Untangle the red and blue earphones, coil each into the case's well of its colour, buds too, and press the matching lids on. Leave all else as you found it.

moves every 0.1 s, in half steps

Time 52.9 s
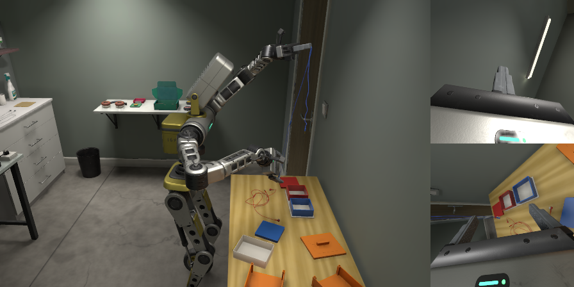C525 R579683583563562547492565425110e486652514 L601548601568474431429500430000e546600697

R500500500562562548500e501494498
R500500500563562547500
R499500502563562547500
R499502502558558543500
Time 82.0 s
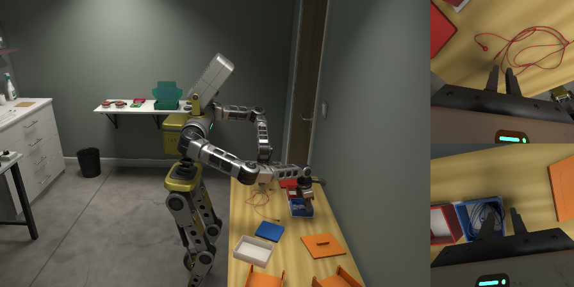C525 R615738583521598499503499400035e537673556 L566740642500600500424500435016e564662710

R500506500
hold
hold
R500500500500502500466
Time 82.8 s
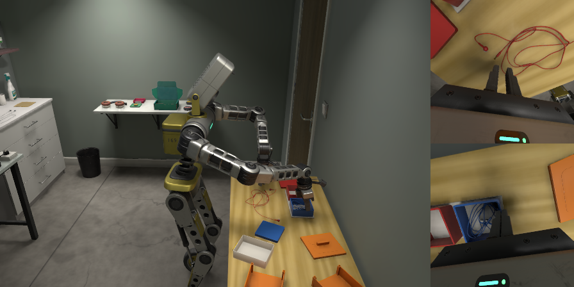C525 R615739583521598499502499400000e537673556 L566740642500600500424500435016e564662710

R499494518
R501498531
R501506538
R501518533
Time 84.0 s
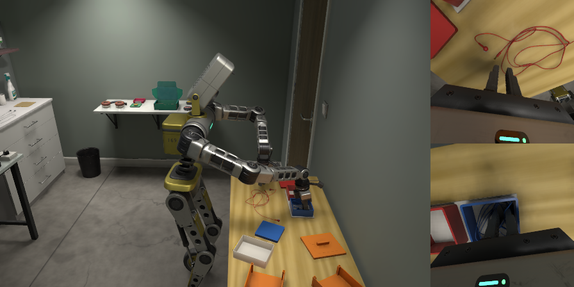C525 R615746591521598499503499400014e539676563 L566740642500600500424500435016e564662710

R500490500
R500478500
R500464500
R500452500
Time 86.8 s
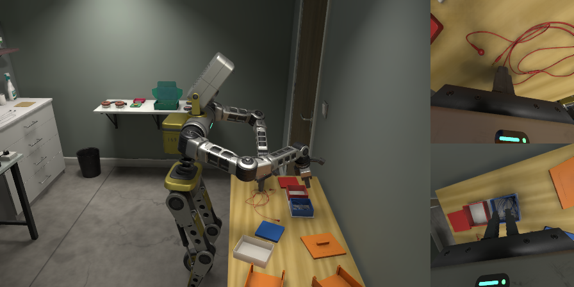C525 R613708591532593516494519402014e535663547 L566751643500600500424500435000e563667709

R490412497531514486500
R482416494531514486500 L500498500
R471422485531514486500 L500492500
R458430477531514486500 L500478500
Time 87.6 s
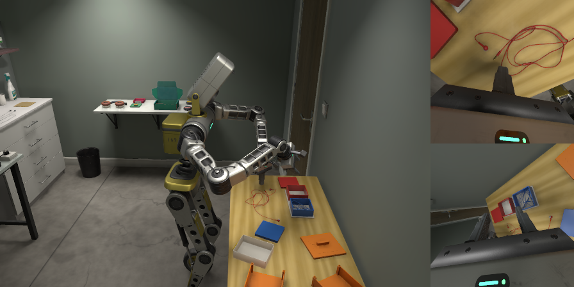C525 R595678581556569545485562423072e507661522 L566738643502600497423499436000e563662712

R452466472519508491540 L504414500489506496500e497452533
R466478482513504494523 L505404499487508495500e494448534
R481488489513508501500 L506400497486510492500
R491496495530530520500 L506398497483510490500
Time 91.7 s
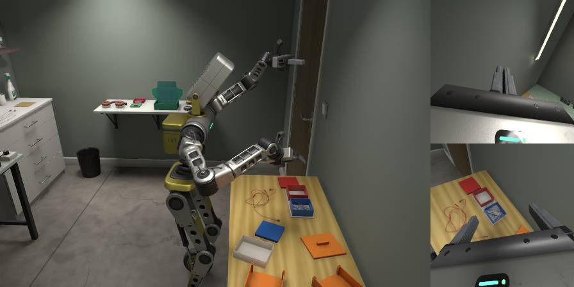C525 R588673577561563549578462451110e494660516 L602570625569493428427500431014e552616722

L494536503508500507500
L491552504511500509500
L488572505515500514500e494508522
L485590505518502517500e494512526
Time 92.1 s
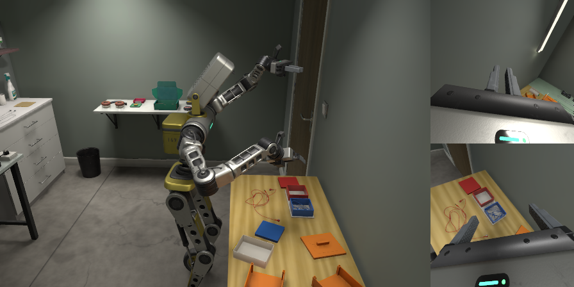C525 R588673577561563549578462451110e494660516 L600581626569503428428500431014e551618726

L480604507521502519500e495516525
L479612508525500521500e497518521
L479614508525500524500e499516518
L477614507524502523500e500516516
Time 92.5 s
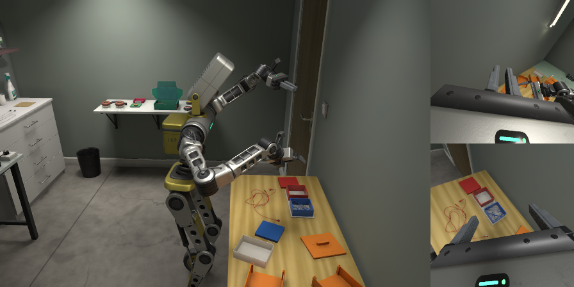C525 R588673577561563549578462451110e495660516 L596605628566526430427501432014e551622731

L478616510525502521500
L478614510525500521500
L478614510524500523500
L476612509524502523500e503514502
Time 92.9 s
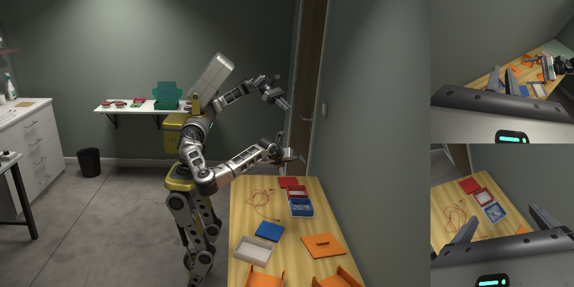C525 R588673577561563549578462451110e494659516 L591627630561546435427501432014e551627733

L475614511526502522500
L475612511525500521500
L475612511525500521500
L477612512525502521500
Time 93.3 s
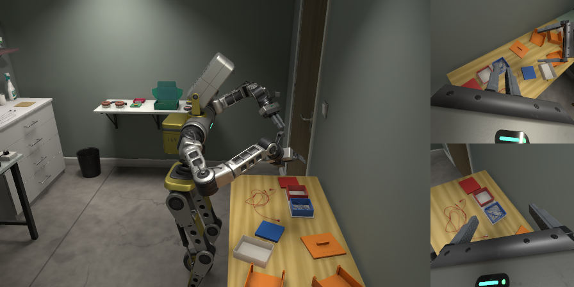C525 R588673577561563549578462451110e494660516 L585654633550568446426501433014e553631733

L477612512524502523500e513518487
L474610513524500523500
L474608513525500521500
L474610513525502521500
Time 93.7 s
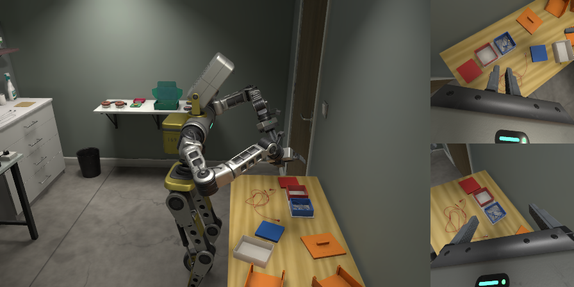C525 R588673577561563549578462451110e494660516 L581676635538582458425501434014e556636729

L476610514525502521500
L476610514525500521500e518528473
L474608513523500520500e518532466
L474608513523500520500e517534468
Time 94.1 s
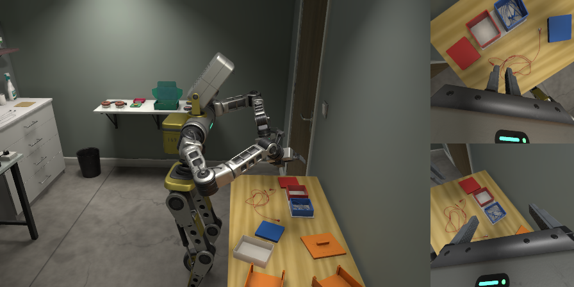C525 R588673577561563548578462451110e494660516 L574703638522595476424501434014e560643723

Re497496498 L474608513523500520500
L474604513521500519500
L477598512518502517500
L480590511516502516500
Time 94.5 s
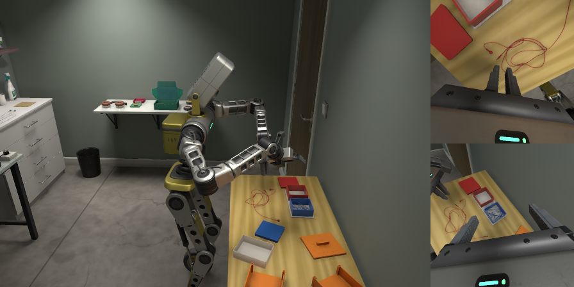C525 R588673577561563548578462451110e494659516 L569726641508599491424500435014e563652715

L483574509513500513500
L484556507509500508500
L491536504506500506500
L496522502
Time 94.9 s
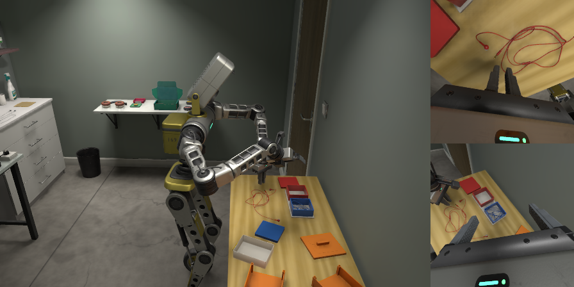C525 R588673577561563548578462451110e494659516 L566739642500600499424500435014e564659711

L497510501502500501500
hold
hold
hold
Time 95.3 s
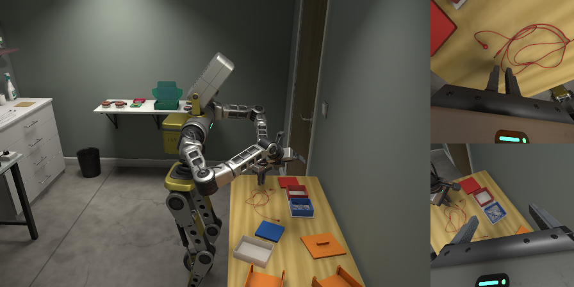C525 R588673577561563549578462451110e494659516 L566740643500600500424500435014e564660710

L502516501
L500532500
L500546500
L500548500e499518490
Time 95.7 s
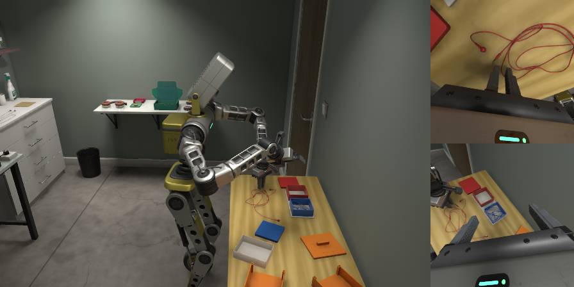C525 R588673577561563549578462451110e494659516 L566747643500600500424500435014e563664709

L500536500e499514490
L500520500
hold
hold
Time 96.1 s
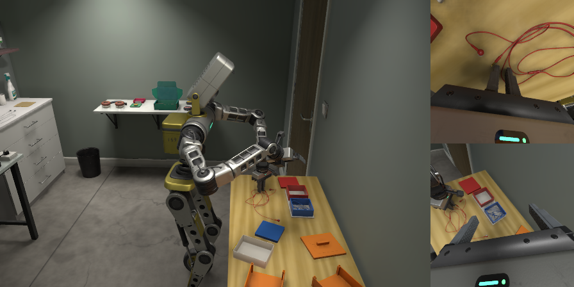C525 R588673577561563549578462451110e494659516 L566751643500600500424500435014e563666708

L500502500500500500486
hold
hold
hold
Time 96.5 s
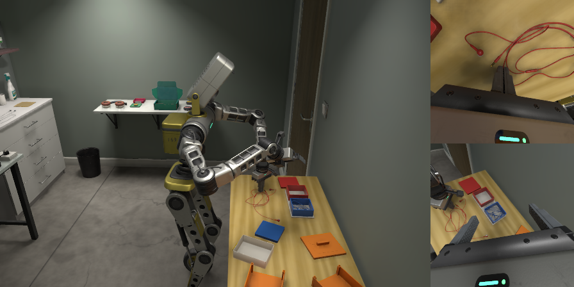C525 R588673577561563549578462451110e494659516 L566751642500600499424500435001e563666708

hold
L501498503
L501490503
L501476503
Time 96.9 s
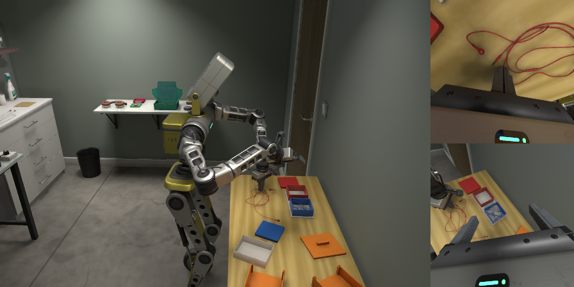C525 R588673577561563549578462451110e494659516 L566750643500600500424500435001e563665709

L500462500
L501450498497502498500
L503438499495504497500
L504424500493504496500
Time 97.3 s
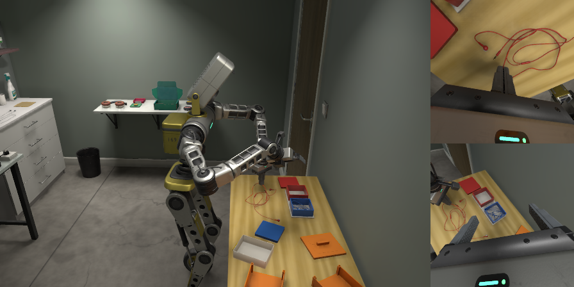C525 R588673577561563549578462451110e494659516 L566740643501600497423499436001e563660712

L504414500490506494500e497448528
L504404498486508492500
L505398496483510493500
L505396499483510493500
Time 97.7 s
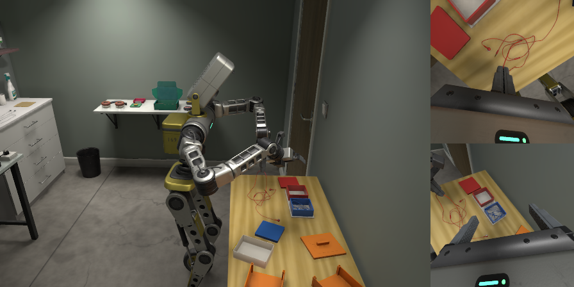C525 R588673577561563549578462451110e494659516 L567719642506599487419497441000e562649720

L507404500483510493500
L505440499490506494500
L501480498
hold
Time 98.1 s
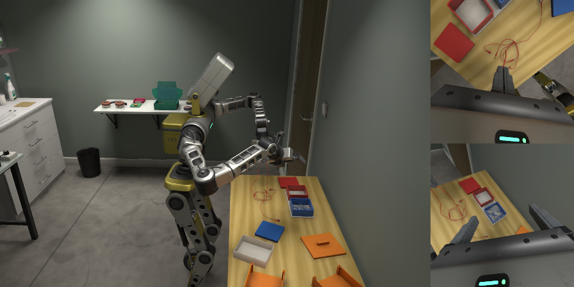C525 R588673577561563549578462451110e494659516 L568706642510597479417497445000e560644725

hold
hold
hold
L504456500490506497500
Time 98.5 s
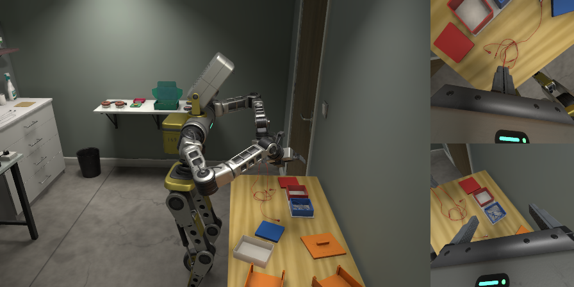C525 R588673577561563549578462451110e494659516 L568705642509597479416496445000e560644725

L506410497482510492500e480468534
L505392499479512488500e475462539
L505394499479512488500e475468534
L508396498479510488500e476474532
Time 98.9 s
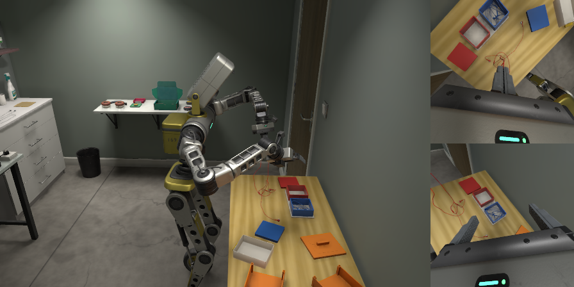C525 R588673577561563549578462451110e494659516 L569682641515591462412496454000e555638733

L509396496479508488500e478476526
L510394494478506487500e480480523
L512394495478504487500e481480521
L515396495476500486500e481478517
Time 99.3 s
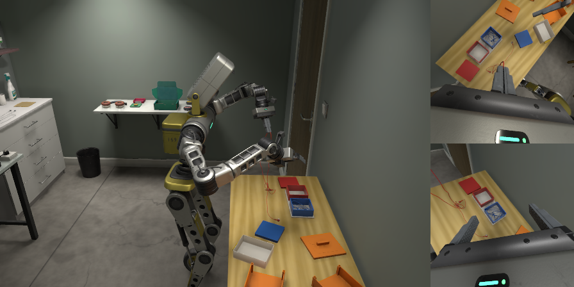C525 R588673577561563549578462451110e494659516 L572659641522582447410497457000e550633738

L516396493475496483500
L517396491473494482500
L520394493473492482500
L522396494473490482500
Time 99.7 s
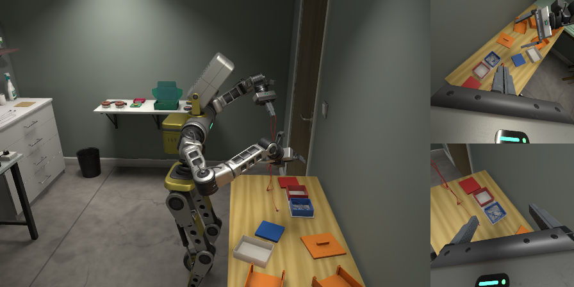C525 R588673577561563549578462451110e494659516 L576636639535567434412500453001e547629741

L521396492472488481500e488478505
L521394492473488479500e487474502
L520392493473488479500
L520394493472488481500
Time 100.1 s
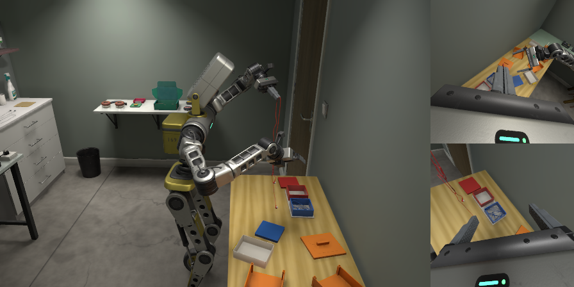C525 R588673577561563549578462451110e494659516 L579616638548549427416503446000e545624740

L522394494472488481500
L522396494472488481500
L523398493473490479500e496476486
L529406487473490479500
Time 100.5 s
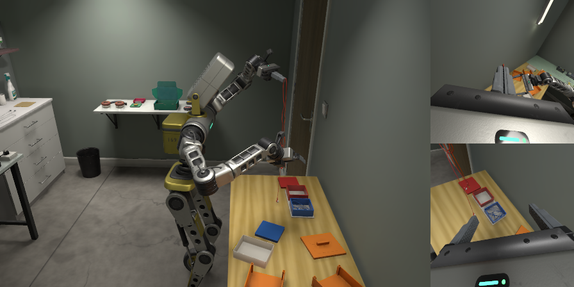C525 R588673577561563548578462451110e494659516 L585590636561522424422502438001e545619738

L533414483474490480500
L540426479477492484500
L542436476480492486500
L540452475484494488500
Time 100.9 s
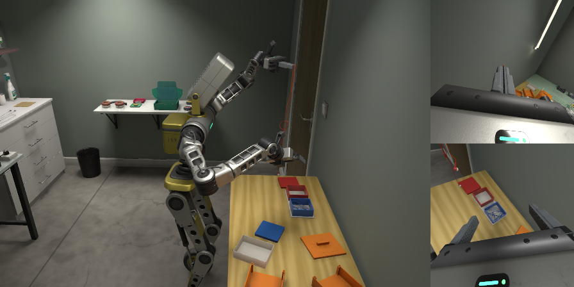C525 R588673577561563548578462451110e494659516 L594575631567503426426500433001e547616731

L539464474487496487500
L537476477489496491500
L532486482492498493500
L522492487496498495500
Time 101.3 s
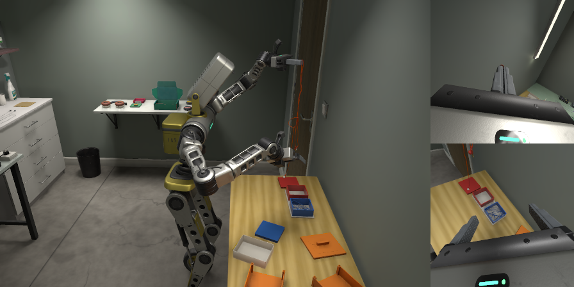C525 R588673577561563549578462451110e494659516 L601570626568493427427500431001e551616724

L512496491e501494491
L505498496
L501498498498500499500
hold
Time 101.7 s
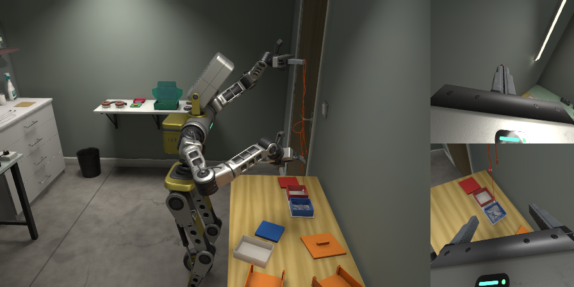C525 R588673577561563549578462451110e494659516 L602570625569492428428500431001e551615723

hold
hold
hold
hold
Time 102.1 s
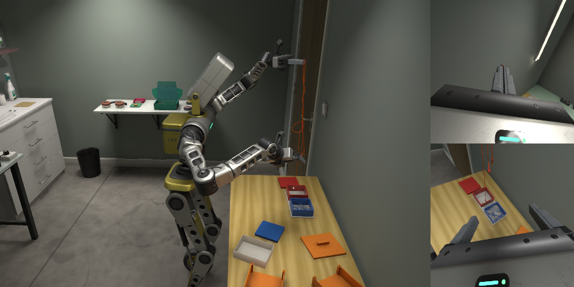C525 R588673577561563549578462451110e494659516 L602570625569492428428500431001e551615723

hold
hold
hold
hold
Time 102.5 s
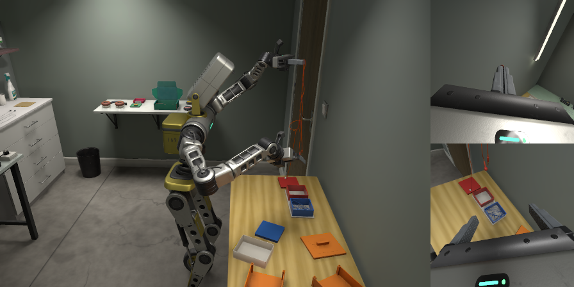C525 R588673577561563549578462451110e494659516 L602570625569492428428500431001e551615723

hold
hold
hold
hold
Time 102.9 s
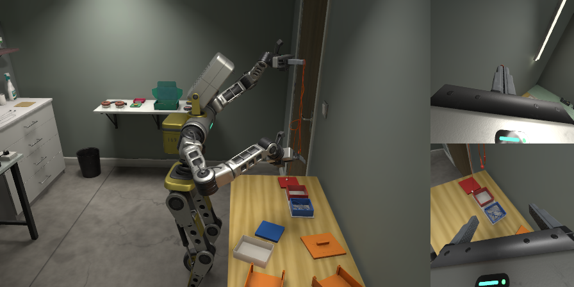C525 R588673577561563549578462451110e494659516 L602570625569492428428500431001e551615723

hold
hold
hold
hold
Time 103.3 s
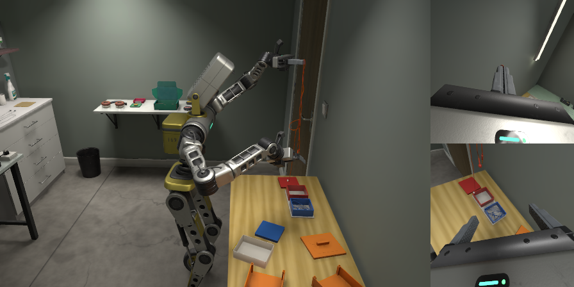C525 R588673577561563549578462451110e494659516 L602570625569492428428500431001e551615723

hold
hold
hold
hold
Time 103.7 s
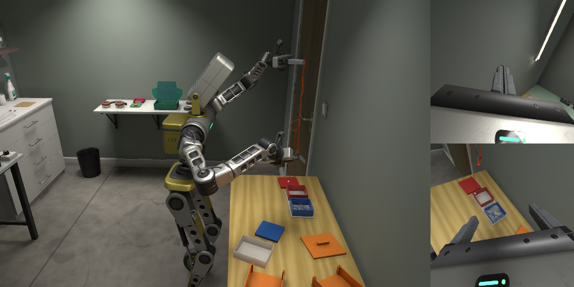C525 R588673577561563549578462451110e494659516 L602570625569492428428500431001e551615723

hold
hold
hold
hold
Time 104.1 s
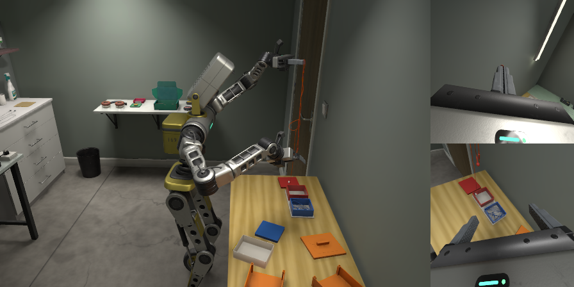C525 R588673577561563549578462451110e494659516 L602570625569492428428500431001e551615723

hold
hold
hold
hold
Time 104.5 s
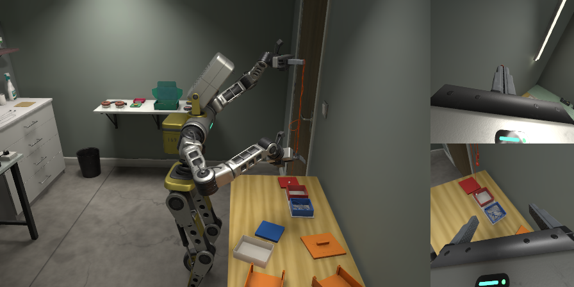C525 R588673577561563549578462451110e494659516 L602570625569492428428500431001e551615723

hold
hold
hold
hold
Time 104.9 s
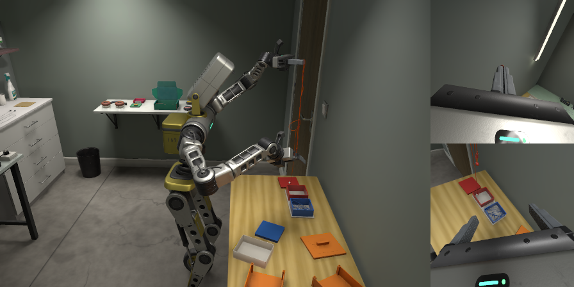C525 R588673577561563549578462451110e494659516 L602570625569492428428500431001e551615723

hold
hold
hold
hold
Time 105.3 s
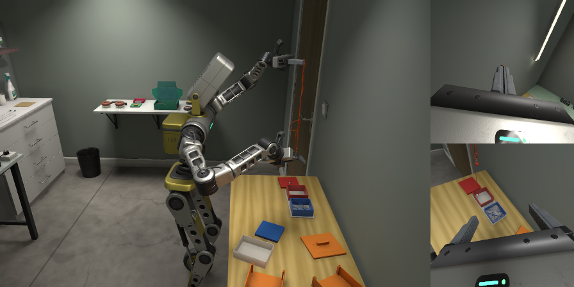C525 R588673577561563549578462451110e494659516 L602570625569492428428500431001e551615723

hold
hold
hold
hold
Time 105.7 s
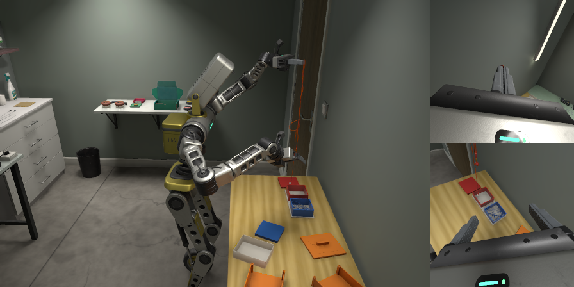C525 R588673577561563549578462451110e494659516 L602570625569492428428500431001e551615723

hold
hold
hold
hold
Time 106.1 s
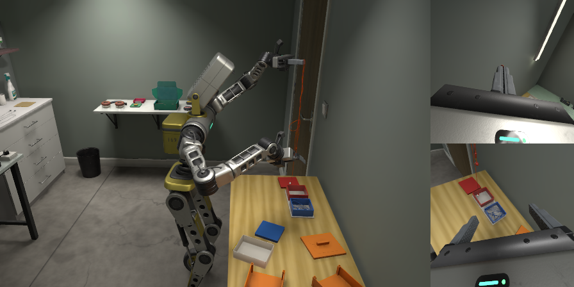C525 R588673577561563549578462451110e494659516 L602570625569492428428500431001e551615723

hold
hold
hold
R499498502502500501500
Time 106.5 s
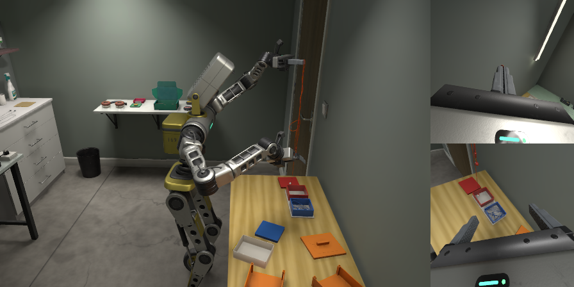C525 R588673577561563549578462451110e494659516 L602570625569492428428500431001e551615723

R498498508503498502500
R494496518508496502500
R492492525514496504500e500498500
R489488531519496507500e502496501
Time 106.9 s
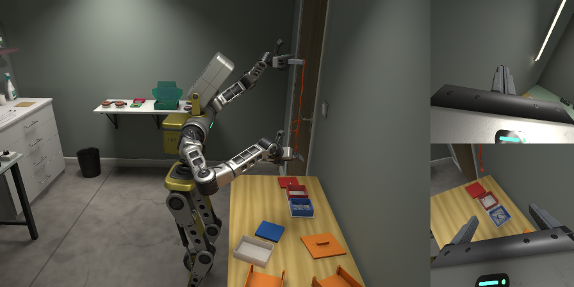C525 R587672581558560555581468450110e495659516 L602570625569492428428500431001e551615723

R487484539523494509500e506494501
R484482546526492511500e508496502
R482476550530492513500e508498502
R478470552533492515500e508498502
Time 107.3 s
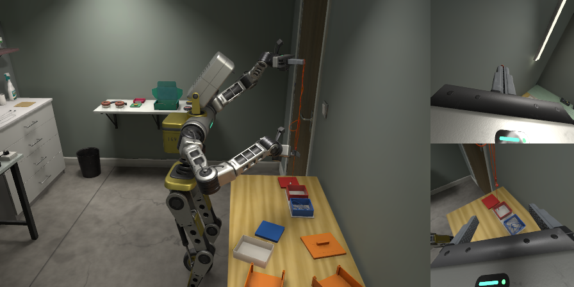C525 R583668591550552569585486450110e496658517 L602570625569492428428500431001e551615723

R477464554536492517500e511498504
R476456556542492520500e510494503
R476450556545492522500e509490501
R477446551546492525500e511490502
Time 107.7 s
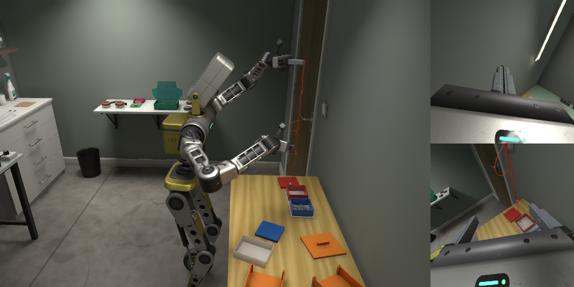C525 R578658603538534586588514455110e498657517 L602570625569492428428500431001e551615723

R480440546547494527500e515498506
R482434543549494531500e515496506
R487434539550494534500e515494506
R493434531549496538500e512490503
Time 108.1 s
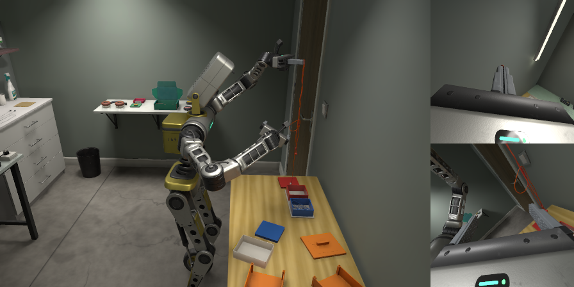C525 R575643612530509595582549470110e501655518 L602570625569492428428500431001e551615723

R499434525548498540500e515490506 L500500500
R506434517548500545500e515494506
R512438512547500546500e513488505
R517450507545500550500e513490505
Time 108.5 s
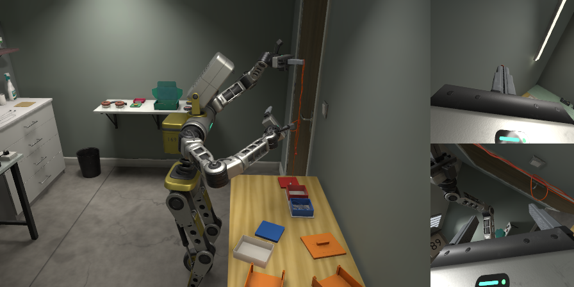C525 R576632616530488595563577490110e504653520 L602570625569492428428500431000e551615723

R524454503544500551500e513488505
R530462501541502552500e513488505
R532470500538502553500e512486507 Le499498502
R535482500535502555500e512488507 Le497500501
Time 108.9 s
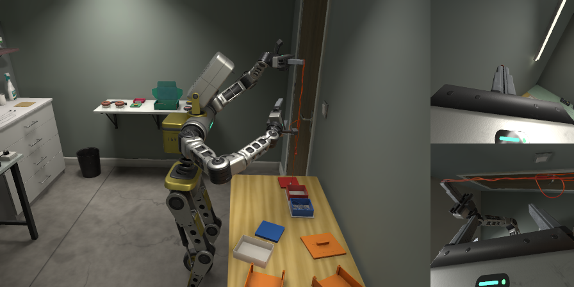C525 R583623616540472587523595520110e507650521 L602570625569492428428500431000e551615723

R536490498532502556500e510488506 Le498502499
R536498498530502555500e509490505
R532506500529500554500e509490505
R531514502525500552500e509490505
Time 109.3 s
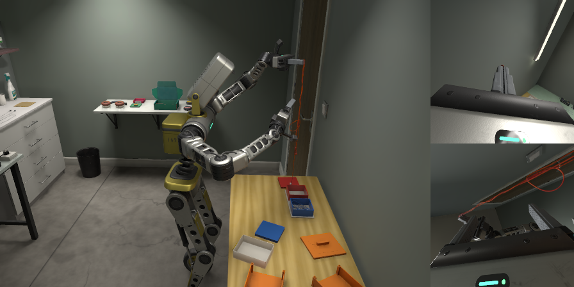C525 R591623616553472580484590541110e509647522 L602570625569492428428500431000e551615723

R528518503522500550500e507488504
R523520504520500549500e509486508
R519524507516500547500e508486507
R515526506514498543500e508488507
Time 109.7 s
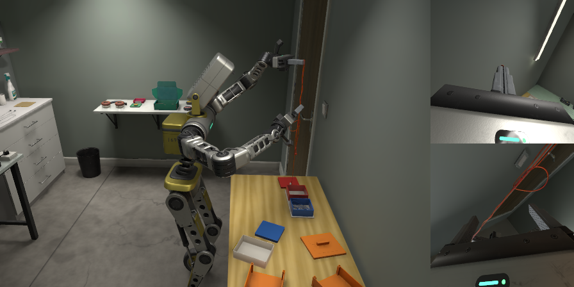C525 R595628617561482577455572552110e511644524 L602570625569492428428500431000e551615723

R513524505514498539500e505494503
R510524506512500535500e505494503
R505522508509500531500e505490503
R502518508508498526500e502492504
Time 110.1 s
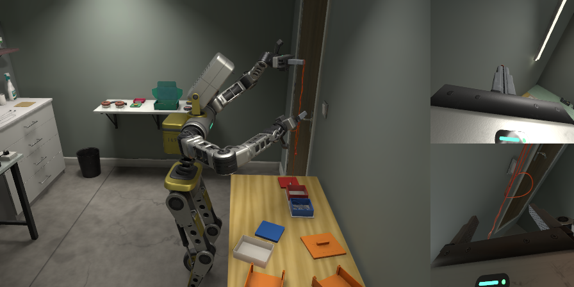C525 R597633619563491577438553557110e512643525 L602570625569492428428500431000e551615723

R501516505507498523500e501494503
R502514504505500519500e503496502
R501510503504500514500e502496501
R501506503502500508500
